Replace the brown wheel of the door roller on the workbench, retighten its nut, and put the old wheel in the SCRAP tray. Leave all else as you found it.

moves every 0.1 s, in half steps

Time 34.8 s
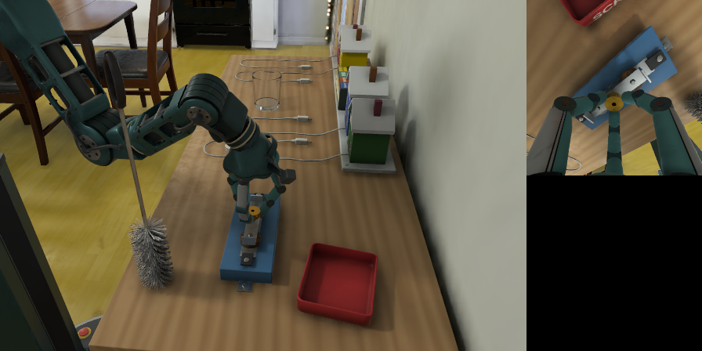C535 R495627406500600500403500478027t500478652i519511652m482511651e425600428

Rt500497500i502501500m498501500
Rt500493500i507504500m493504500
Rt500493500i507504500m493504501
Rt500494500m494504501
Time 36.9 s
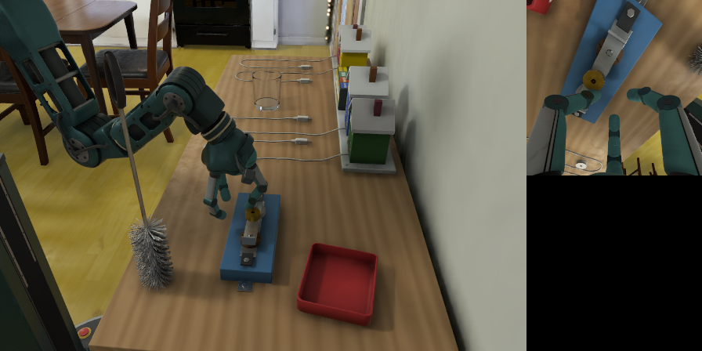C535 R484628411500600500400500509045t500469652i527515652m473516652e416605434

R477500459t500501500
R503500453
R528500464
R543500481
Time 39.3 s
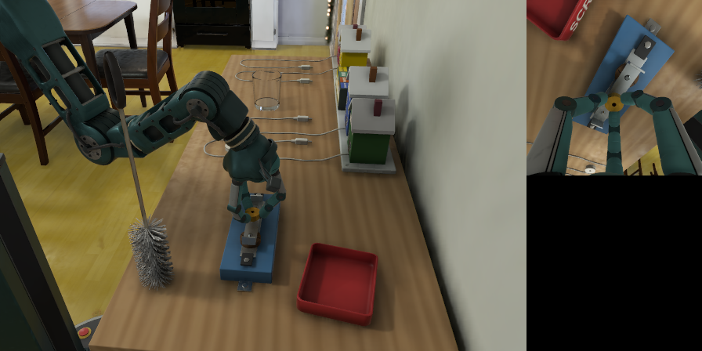C535 R495628406500600500400500509023t500480651i517510651m483510651e424601431

R500500500500498500500
R500500500500482500500
R500498500500466500500
R500498500500458500500
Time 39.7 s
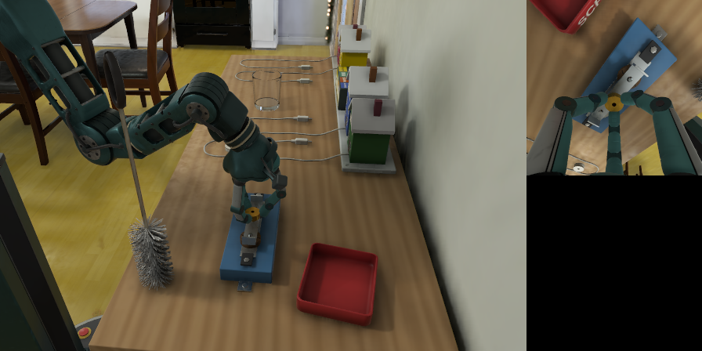C535 R495628406500600500400500493023t500480651i517510651m483510651e424601430

R500498500500460500500
R500498500500474500500
R500496500
R499496502
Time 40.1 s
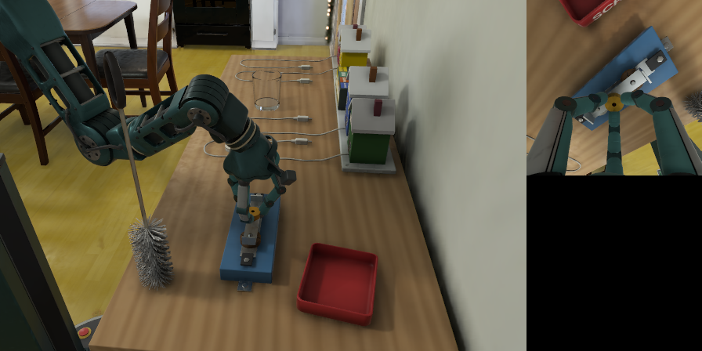C535 R495627406500600500403500478023t500480651i517510651m483510651e425600428

hold
hold
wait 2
R502488501
R504478501
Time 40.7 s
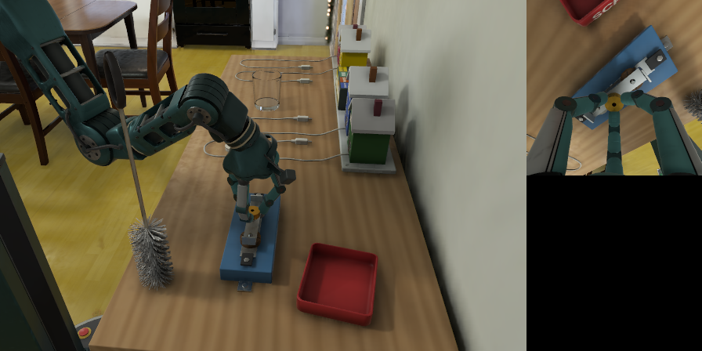C535 R495627406500600500402500478023t500480651i517510651m483510651e426600428

R513472503500504500500
R523476507500508500500
R544486514500512500500
R565494519500518500500
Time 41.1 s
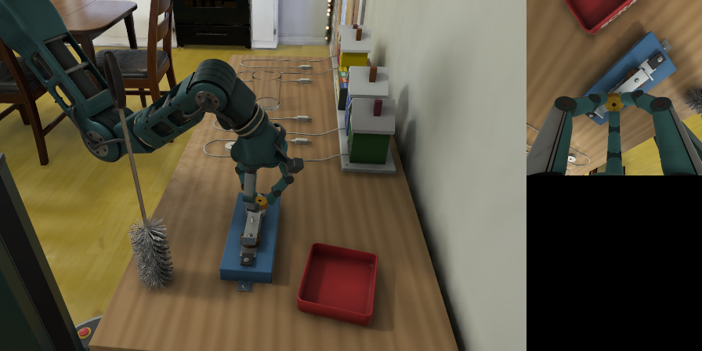C535 R501622408500600500401500483023t500480651i517510651m483510651e430597428

R580500524500522500500
R583502526500524500500
R568512522498520499500
R551526515500514497500
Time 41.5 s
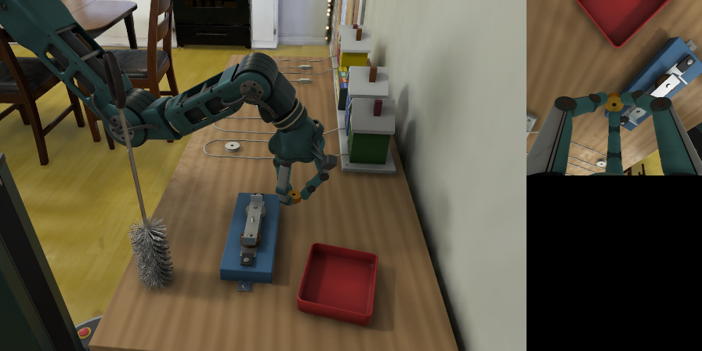C535 R517623413499600500400499499023t500480651i517510651m483510651e441590430

R529542509500508497500
R515552505
R504558501500502500500
R500554500
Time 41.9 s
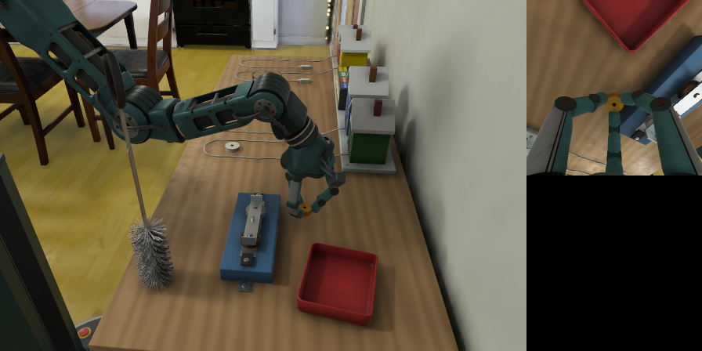C535 R521633414500600500400500503023t500480651i517510651m483510651e442590431

R500542500
R500530500
R500520500
R500514500498500499500
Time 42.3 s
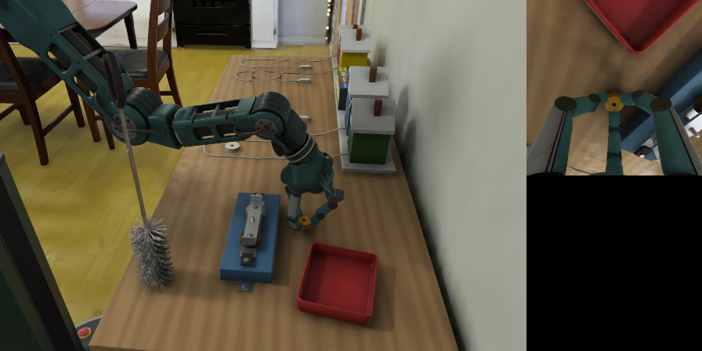C535 R521640414500600500400500503023t500480651i517510651m483510651e440591432

hold
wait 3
Rt500506497i493496497m506496497
R500500500t500499500i499500500m501500500
Ri501500500m499500500
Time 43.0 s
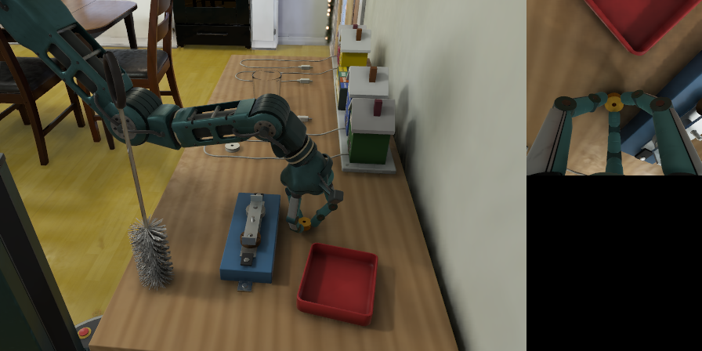C535 R521641414500600500400500503025t500479652i518510651m483510651e440591432

R500498500t500499500i501501500m499501500
R500492500t500498500i502501500m498501500
R500482500t500497500i502501500m498501500
R500464500t500492500i507504500m493504500
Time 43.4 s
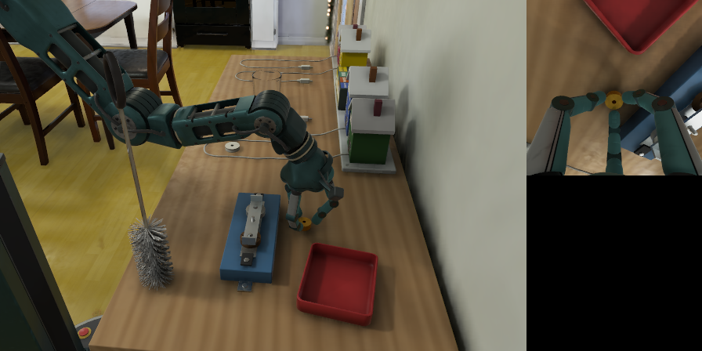C535 R521638414500600500400500503030t500476652i520511651m481511651e440591432

R500450500i507504501m493504501
R500442500t500494501
R500444500m496502501
R500456500
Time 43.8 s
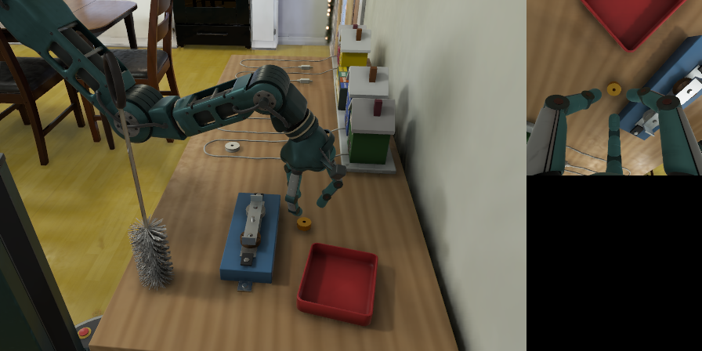C535 R521627414500600500400500503044t500469652i526515652m474515652e442589431

R500474500
R500488500
hold
Ri501501500
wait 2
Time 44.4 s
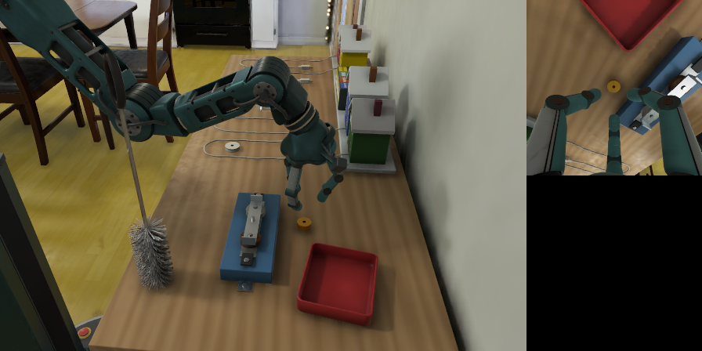C535 R521625414500600500400500503046t500469653i527516652m473515652e443588431

Rt500492502i507504502m493504502
Rt500476505i521512505m478513505
Rt500458503i536521503m463521503
Rt500458498i539522498m461522498
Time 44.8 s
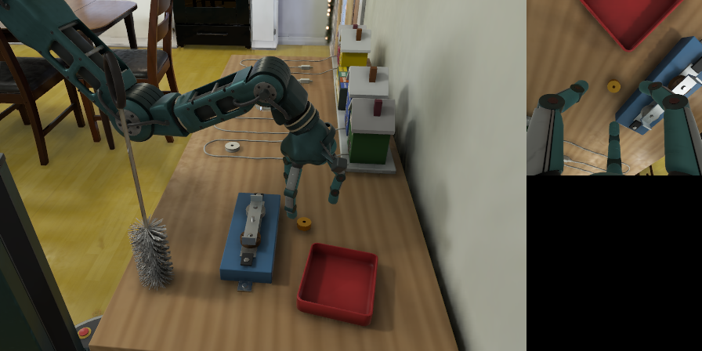C535 R521625414500600500400500503105t500438658i552530657m448530657e443588431

Ri528516496m472516496
Rt500483496m486508496
Rt500492498i506503498
hold
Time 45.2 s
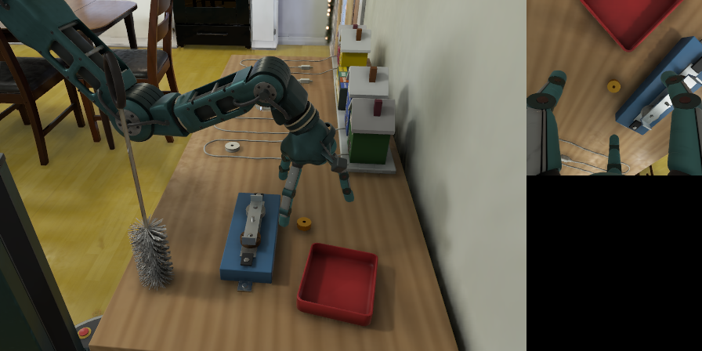C535 R521625414500600500400500503148t500415653i573542653m428542653e443588431

hold
R497500500t500512500i495497500m504498500
R491500498t500514500i490494500m509495500
R483500496500502500500m510494500
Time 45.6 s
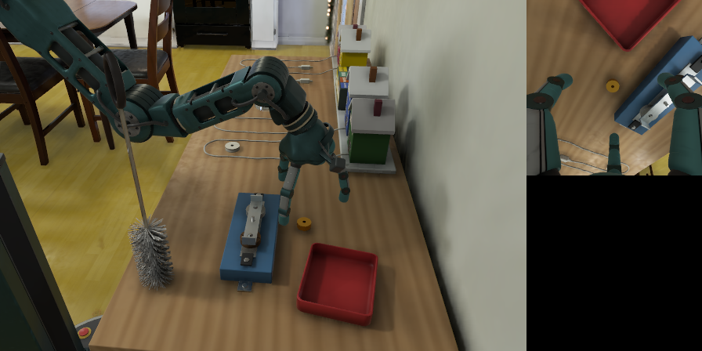C535 R520625414500600500400500503134t500426653i566538653m434538653e442589431

R474500493t500508499i491495499m509495499
R465500491500502500500i491495499m509495499
R459500489500504500500t500505500i491495500m509495500
R451500487t500505500i490494500m510494500
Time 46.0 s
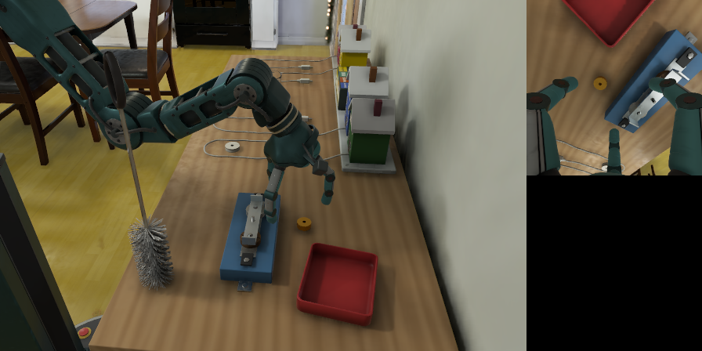C535 R512625412500600500400501505114t500433652i555532652m444532652e438593431

R444500486502504501500t500507500i489494500m511494500
R441500483502506501500t500508500i490494500m510494500
R444500486500506500500t500508500i490494500m510494500
R451502487499504502500t500508500i489494498m510494498
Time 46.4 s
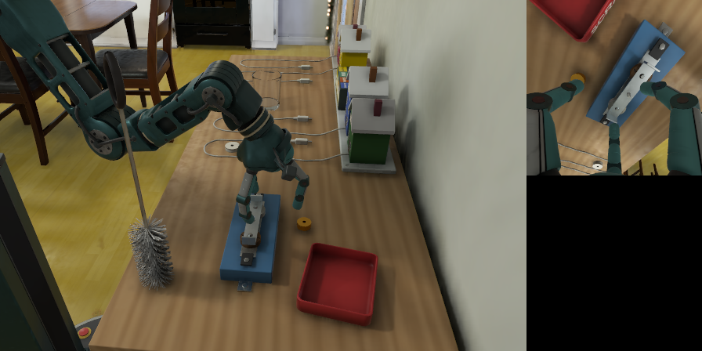C535 R500625409501600500400501509089t500442652i544525652m456525653e429598431

R459504489499504502500t500508500i490494494m510494494
R470508492t500508500i490494490m510494490
R478514495t500509500i490494486m511494486
R485520495t500512494i496498493m504498493
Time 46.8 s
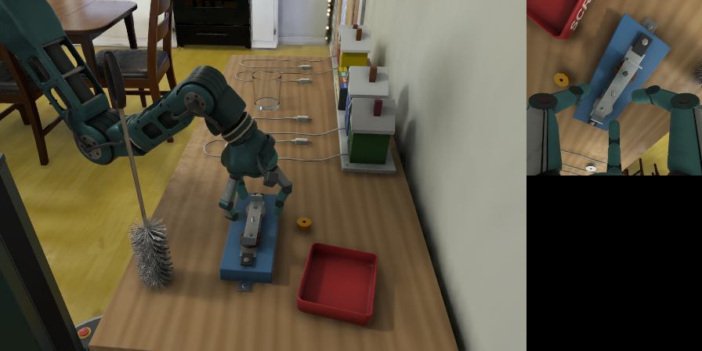C535 R494627407500600500401500510061t500452652i530517640m470517641e424601431

R491524498t500512491i496498494m504498494
R496526499t500511487m501499497
R498524499t500509491m502499498
R500524500t500509498i492495495m508495495
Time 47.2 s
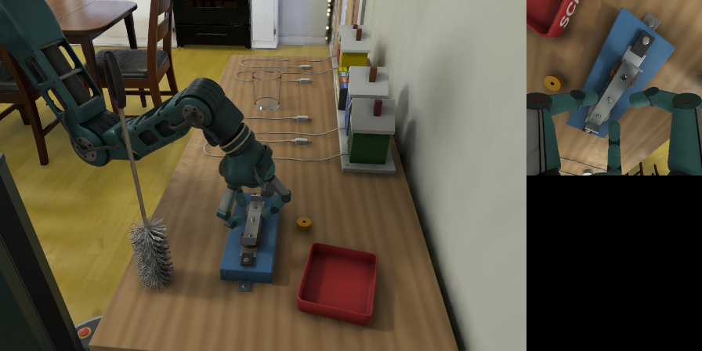C535 R493632407500600500401500510048t500467639i528516637m472516637e421602432

R500524500t500497504i500500499m500500499
R500518500t500499500m499501500
R500512500t500499495
R500508500
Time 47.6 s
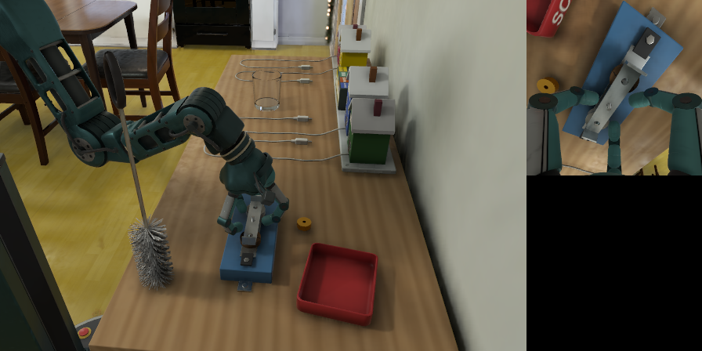C535 R493636407500600500401500510047t500467639i527516636m473516636e420603432

R500506500
hold
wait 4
Rt500505499i496497500m505497500
Rt500511499i491495500m510495500
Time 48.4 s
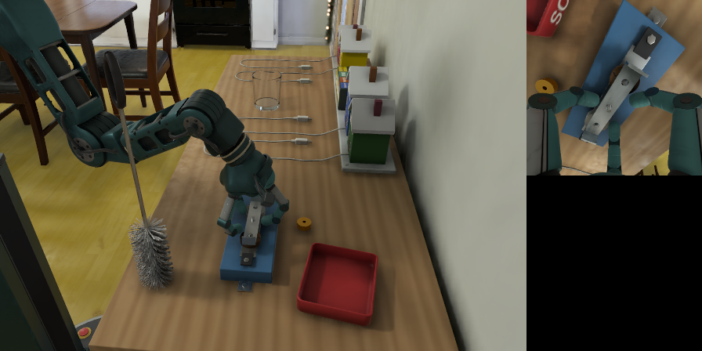C535 R493636407500600500401500510046t500468637i527516636m473516636e420603433

Rt500511500i490494500m510494500
Rt500504500i496498500m503498500
Rt500500499i500500499m500500499
Rt500501498i500500498m501499497
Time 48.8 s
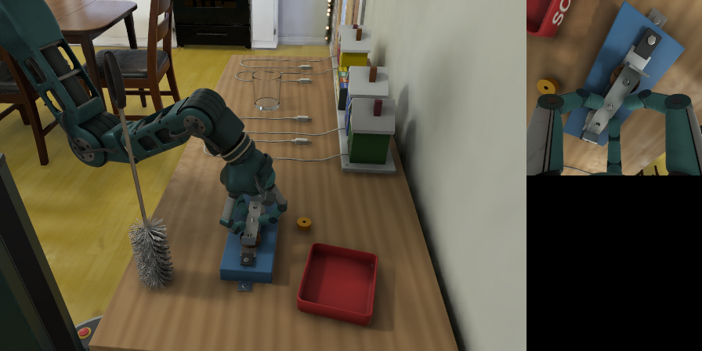C535 R494636407500600499401500510032t500475637i521512636m479512637e420603432

Rt500501498
Rt500504498i497498498m504498498
R499496502t500504499i497498499
R499490502
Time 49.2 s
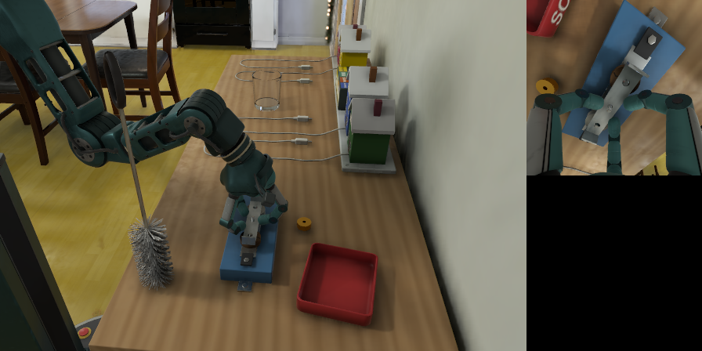C535 R494636407500600500401500510030t500475636i520511635m481511635e420603433

R499480502
R498470499t500505498i497498499m503498499
R496464502
R488466505
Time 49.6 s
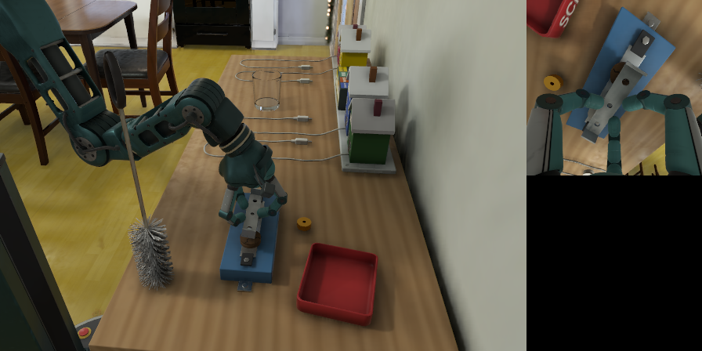C535 R493630407500600500401500510028t500475637i519511635m482511635e421602432

R473474513
R455488522
R433496532
R415500541502498501500
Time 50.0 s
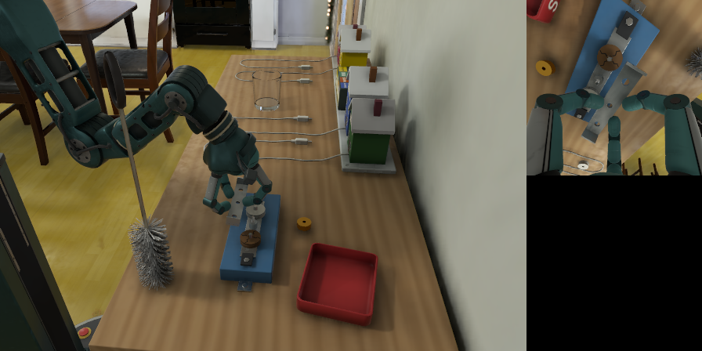C535 R484627411500600499401500510028t500475637i518511635m482511635e415605435

R411502542
R422506536502498501500
R440516527
R460532519500498500500
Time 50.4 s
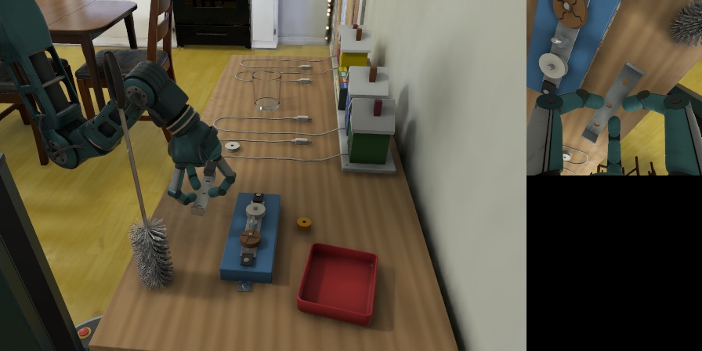C535 R468628419500600500400500509028t500475637i518511635m482511635e401610441

R478546510
R492554503
R499554502502500501500
R500552500
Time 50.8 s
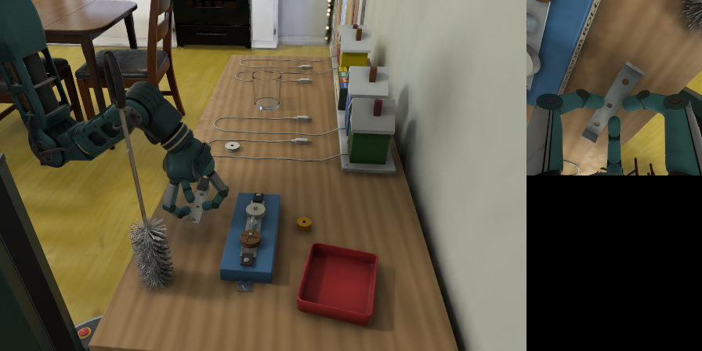C535 R465639420500600500400500508028t500475637i518511635m482511635e393611444

R500544500
R500530500
R501518498
R500514500
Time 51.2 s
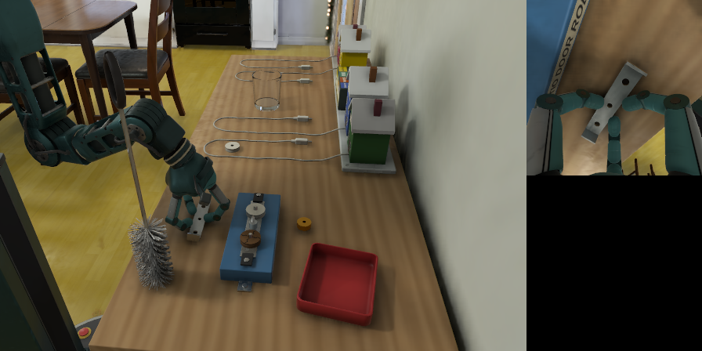C535 R465646420500600501400500508028t500475637i518511635m482511635e390611445

R500510500
hold
hold
hold
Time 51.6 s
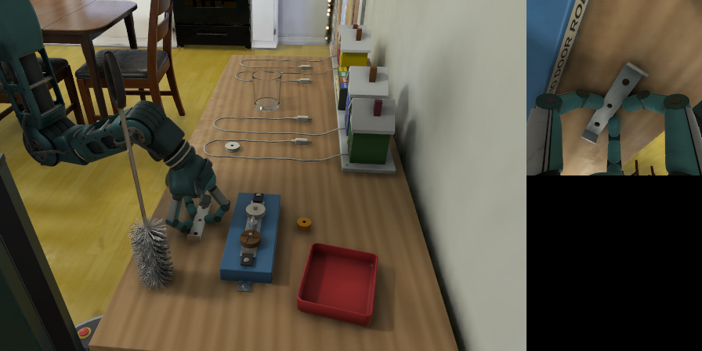C535 R465647420501600500400501508029t500475636i519511635m482511635e390611445

hold
hold
R497502500i498499499m502499499
R497500500t500500499i503502500m498501500
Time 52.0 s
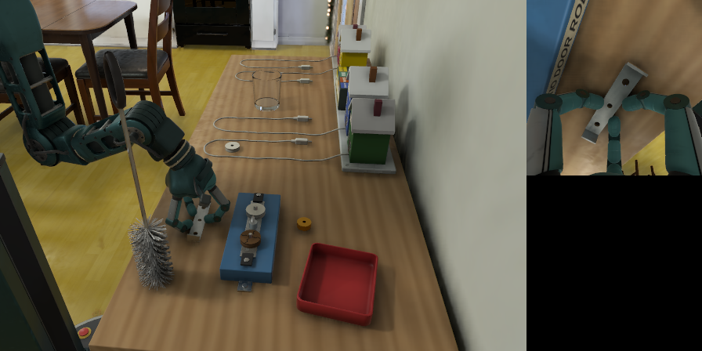C535 R465646420501600500400501508029t500475636i519511635m482511635e390611445

Rt500495500i507504501m492504501
R500498500t500493501i509505501m491505501
R500488500t500493501i508504502m491505502
R500474500t500497500m496503501
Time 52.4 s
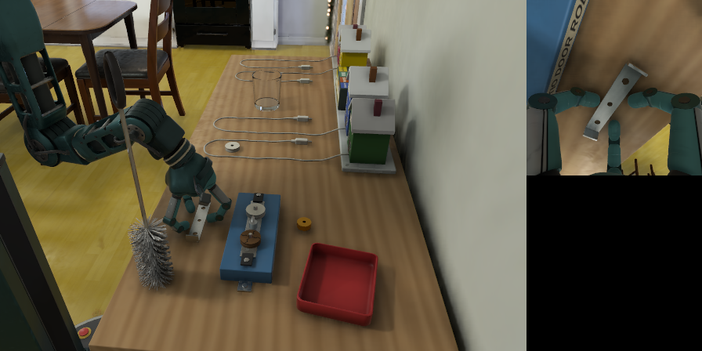C535 R465645420500600501400500508046t500468637i527515636m473516636e390611445

R500454500
R500434500
R503424500
R500426500
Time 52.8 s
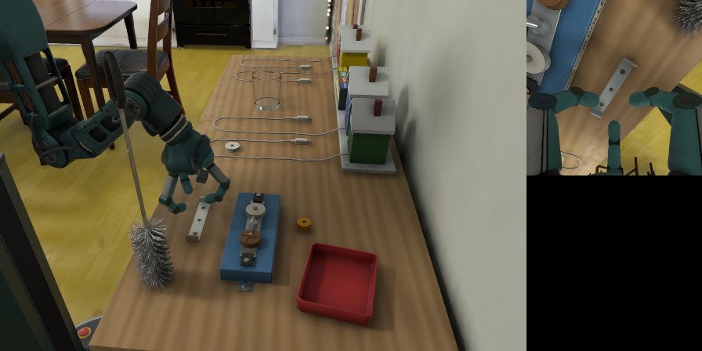C535 R465631420501600500400501508047t500468636i528516637m472516637e395610443

R500444500
R500464500
R500482500
hold
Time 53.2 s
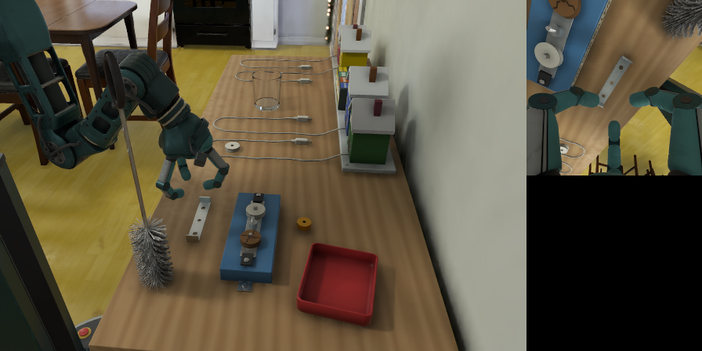C535 R465625420500600500400500508047t500468636i528516637m472516637e401610441

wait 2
Rt500498502i502501502m498501502
Rt500487510i511506510m489506510
Rt500470516i527516516m472516516
Rt500457514i537521514m463521514
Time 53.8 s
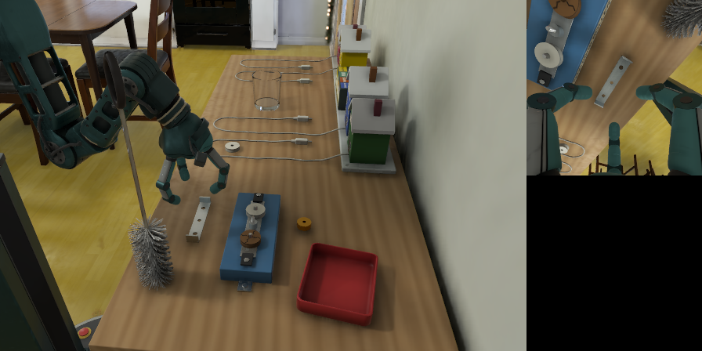C535 R465625420500600501400500508086t500449650i545526650m455526650e401610441

Rt500460506i534519506m466520506
Ri522512500m478512500
hold
hold
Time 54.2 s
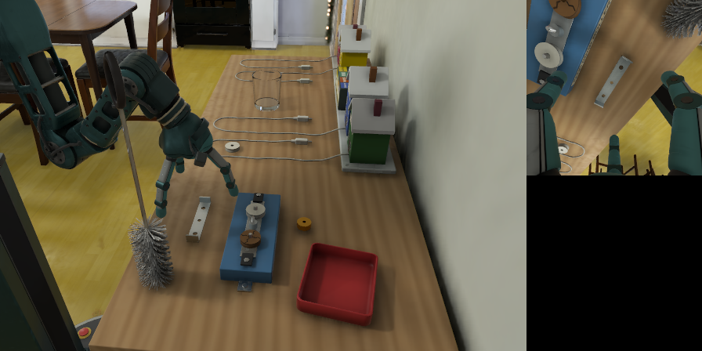C535 R465625420500600501400500508148t500416652i573542653m427542652e401610441

hold
hold
R505500497t500511500i495497500m505497500
R509500492t500514500i490494500m510494500
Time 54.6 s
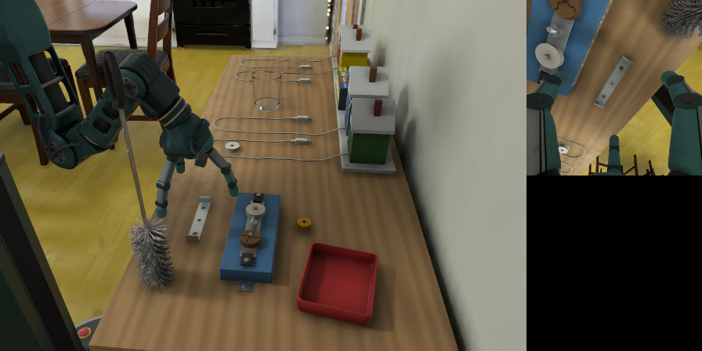C535 R466625420500600501400500508144t500421653i570541653m430541653e401610440

R519500484t500512500i490494500m510494500
R528500477t500507500i491495500m510494500
R540500469500502500500t500505500i491495500m510494500
R548500462t500504500i490495500m510494500
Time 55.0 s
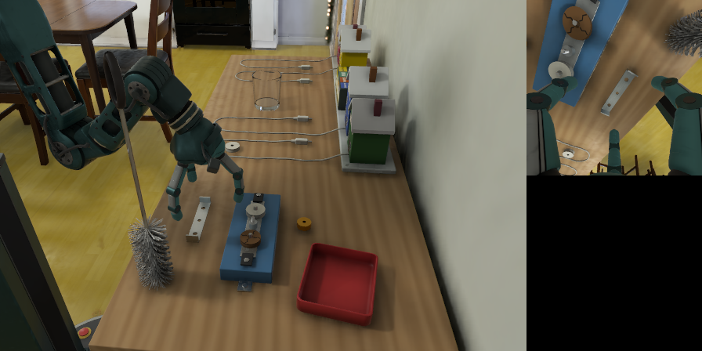C535 R472625414500600501400500509118t500432653i558534653m443533653e407608438

R556500456t500505500i491495500m510494500
R559500453498502499500t500506500i491495500m510494500
R560500451t500507500i490494500m510494500
R559498453t500508500i490494500m510494500
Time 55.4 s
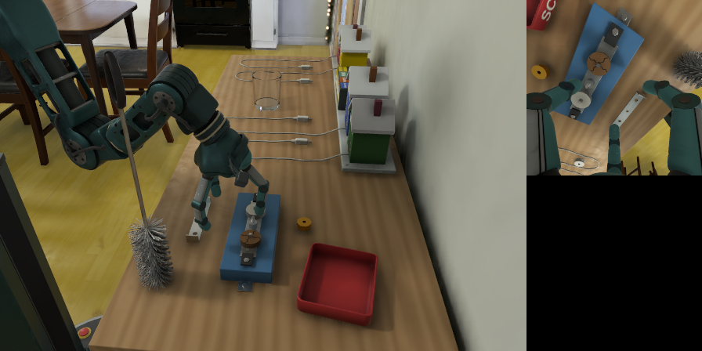C535 R485625404500600500400500510095t500439652i547527653m454526653e417604431

R552498458500502500500t500508500i490494500m510494500
R541500464t500508500i490494500m510494500
R531504474t500508500i490494500m510494500
R523506483t500509500i489494500m511494500
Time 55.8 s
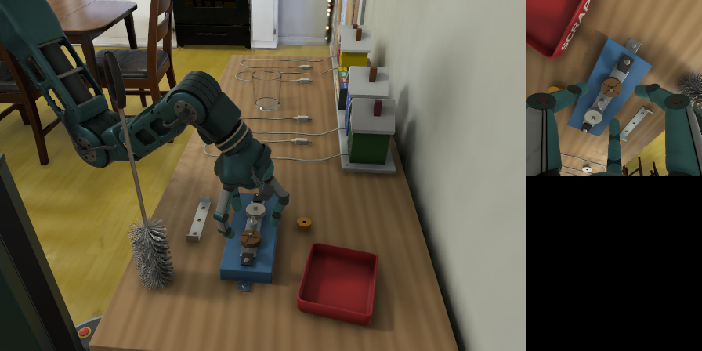C535 R493625397499600501401499511071t500449652i536521653m466520653e424600426

R512514492t500512500i490494500m505497500
R507522495t500512500i495497500m505497500
R501528498t500512500i496498500
R500528500t500503500i495497499m505497499
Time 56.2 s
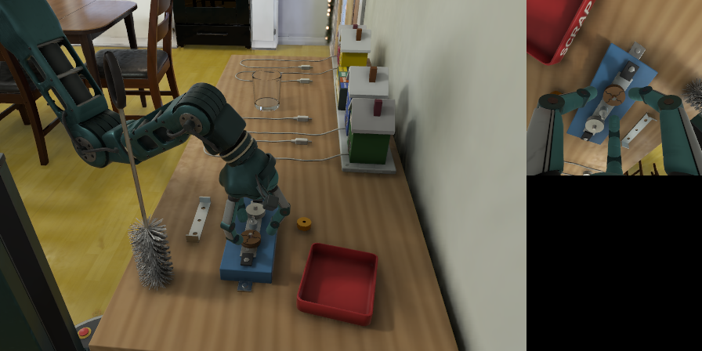C535 R494630396500600500401500511051t500463653i528516653m472516653e424600426

R500524500t500513496i481489492m519489492
R500520500t500504500i500500499m501500500
R499514502t500510498i492495497m509495497
R499508502t500498502i509505504m490506504
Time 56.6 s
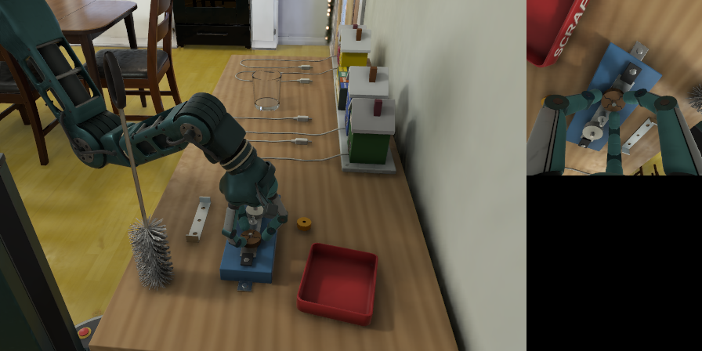C535 R494633396500600500401500511033t500471651i520512650m480511650e423600427

R500506500i509505503m491505503
Ri511506503m489507503
Ri506504501m495503501
Ri501500500m500500499
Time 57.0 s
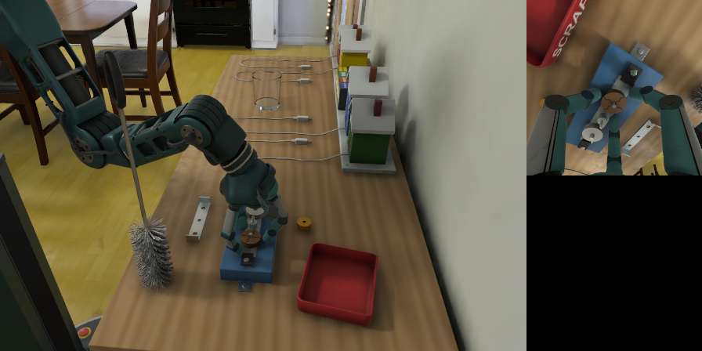C535 R494634396500600500401500511050t500468652i530517653m470517653e423601427

Ri498499500m502499500
hold
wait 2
Rt500503500i497498500m503498500
Rt500505500i495497500m505497500
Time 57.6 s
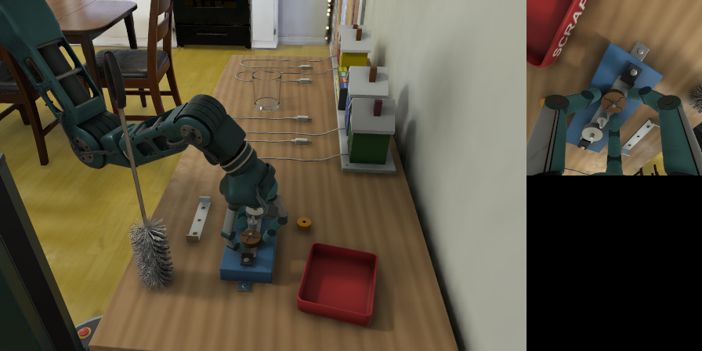C535 R494634396500600500401500511046t500469653i527516653m473516653e423601427

Rt500505500
Rt500505500i495497500m505497500
Rt500504499i495497498m505497498
Rt500507497i492495496m508495496
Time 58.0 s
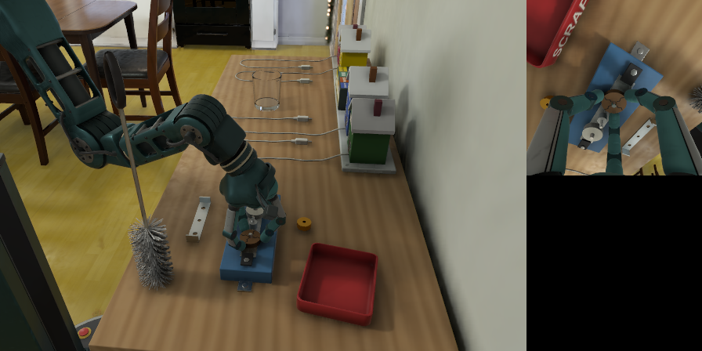C535 R494634396500600500401500511036t500473653i523513653m477513653e423601427

Rt500509496i489493494m511494494
R500490500i490494495m510494495
R500478500i490494496
R502466501m509495496
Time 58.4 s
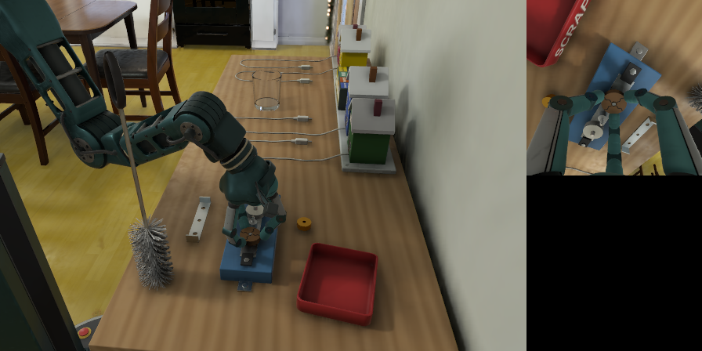C535 R494632396500600500401500511034t500474652i522513652m479512652e423600427

R504460498498502499500
R515466492
R529476485498502496500
R549488474498502493500
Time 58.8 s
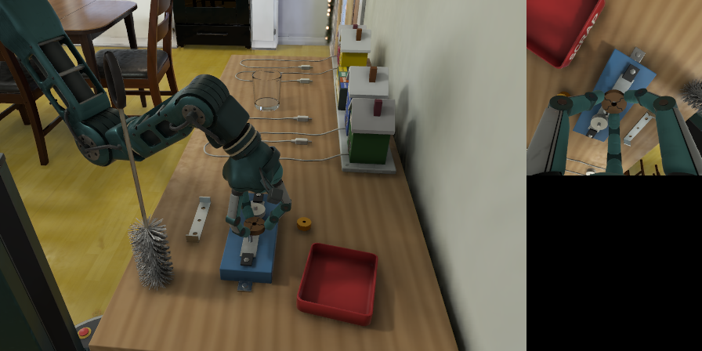C535 R497625395501600499401502512034t500474652i522513652m479512652e427598425

R565496464497504492500
R580500456495506490500
R590500451495506488500
R594498449493506486500
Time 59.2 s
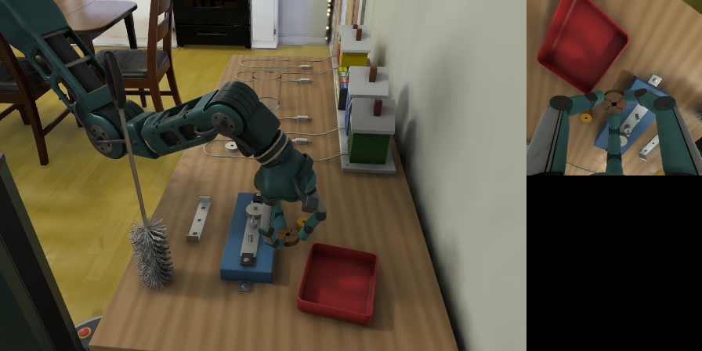C535 R514624386508600497402508515034t500474652i522513652m479512652e437590420

R590500451493506486500
R575502459495504488500
R560508467496504489500
R539520479497502492500
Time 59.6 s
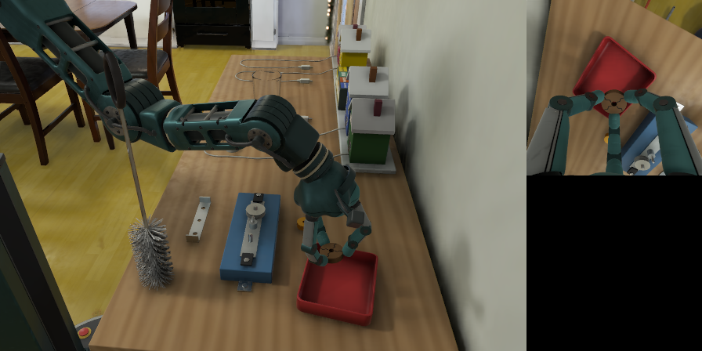C535 R530625376515599493403516518034t500474652i522513652m479512652e446578415

R525532487497502495500
R512534495
R504528498
hold
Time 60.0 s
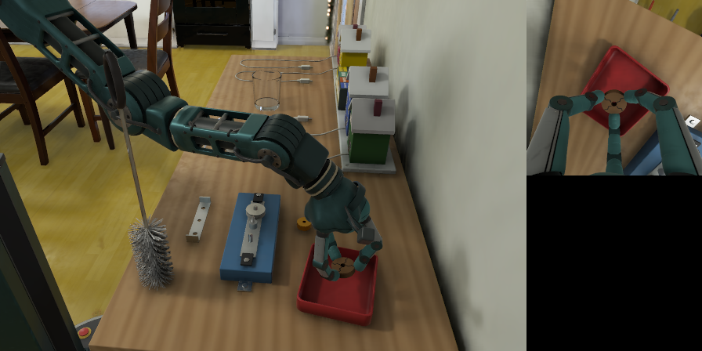C535 R534631375517598492404518519034t500474652i522513652m479512652e448575414

R499506502
R500500500
hold
hold
hold
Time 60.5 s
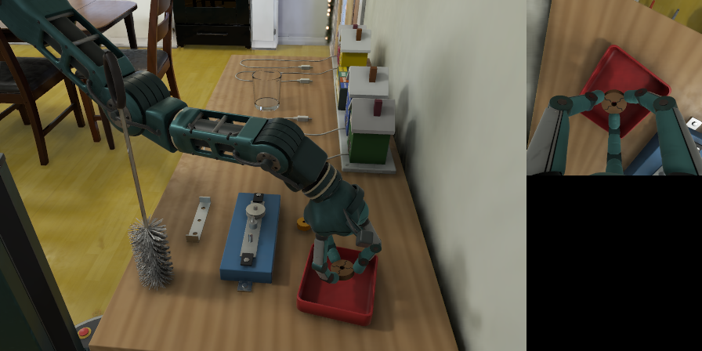C535 R533632375517598492404519519034t500474652i522513652m479512652e448576414

R497500500500502503500
R496502502503504505500
R493506502505506510500
R492510501507506511500
